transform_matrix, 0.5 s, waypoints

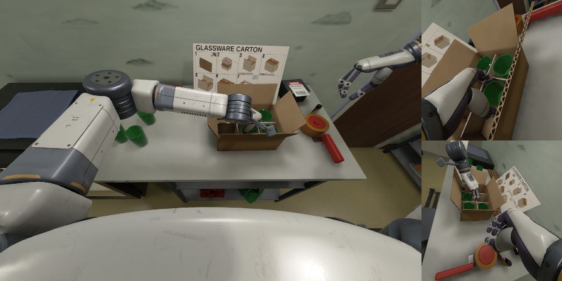R 498 -458 247, -21 12 -97, 51 86 0, 10, tips 15 34 124, 21 59 125, 4 59 125, -12 60 122, -28 62 109. L 467 -156 84, 1 -1 -100, -74 67 -1, 64, tips 15 -7 125, 24 -87 126, 6 -85 125, -10 -43 56, -22 -41 51. Base. Head 0 57. Camera 119 0 556, 54 0 -84, 0 -100 0
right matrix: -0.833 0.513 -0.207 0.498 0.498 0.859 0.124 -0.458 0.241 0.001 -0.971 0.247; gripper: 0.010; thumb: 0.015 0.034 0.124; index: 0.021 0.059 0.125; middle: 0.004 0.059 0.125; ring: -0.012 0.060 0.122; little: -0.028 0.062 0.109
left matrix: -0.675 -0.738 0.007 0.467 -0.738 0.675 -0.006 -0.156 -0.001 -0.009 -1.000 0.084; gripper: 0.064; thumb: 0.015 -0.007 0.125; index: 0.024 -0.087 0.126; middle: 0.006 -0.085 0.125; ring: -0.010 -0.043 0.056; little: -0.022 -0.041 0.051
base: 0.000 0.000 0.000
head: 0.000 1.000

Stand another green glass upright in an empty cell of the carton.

right matrix: -0.833 0.513 -0.207 0.498 0.498 0.859 0.124 -0.458 0.241 0.000 -0.970 0.247; middle: 0.004 0.060 0.125
left matrix: -0.674 -0.739 0.004 0.468 -0.739 0.674 -0.003 -0.156 0.000 -0.005 -1.000 0.093; gripper: 0.070; thumb: 0.015 -0.004 0.125; index: 0.025 -0.090 0.126; middle: 0.006 -0.088 0.125; ring: -0.010 -0.041 0.056; little: -0.021 -0.041 0.051
head: 0.001 1.000
